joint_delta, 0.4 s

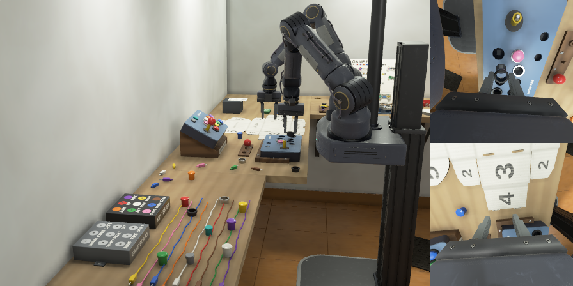R joints 27 28 13 113 -40 41 -75, 402 -320 116, 0 0 -100, -100 0 0, 50. L joints -43 60 14 102 -38 43 -4, 291 -140 95, 0 0 -100, 100 0 0, 32. Torso joints 570. Base. Camera 197 1953 640, 20 -94 -28, -98 -20 -2

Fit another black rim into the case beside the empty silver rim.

R498500500500500500502500 L502498499504499497500468 B500500500
